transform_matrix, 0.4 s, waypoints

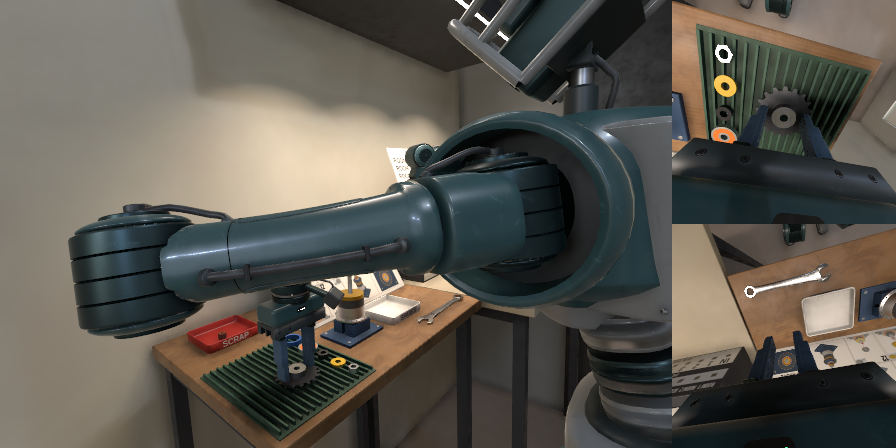R 408 -242 1070, 0 -1 -100, -1 100 -1, 26. L 384 225 917, 0 0 -100, -2 100 0, 46. Base. Camera -59 558 1227, 70 -71 -13, -72 -70 -6
right matrix: -1.000 -0.015 -0.004 0.408 -0.015 1.000 -0.011 -0.242 0.004 -0.011 -1.000 1.070; gripper: 0.026
left matrix: -1.000 -0.017 0.003 0.384 -0.017 1.000 -0.001 0.225 -0.003 -0.001 -1.000 0.917; gripper: 0.046
base: 0.000 0.000 0.000

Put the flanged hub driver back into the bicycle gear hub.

right matrix: -1.000 -0.015 -0.004 0.408 -0.015 1.000 -0.011 -0.242 0.005 -0.011 -1.000 1.070
left matrix: -1.000 -0.017 0.003 0.384 -0.017 1.000 -0.001 0.225 -0.003 -0.001 -1.000 0.916; gripper: 0.021
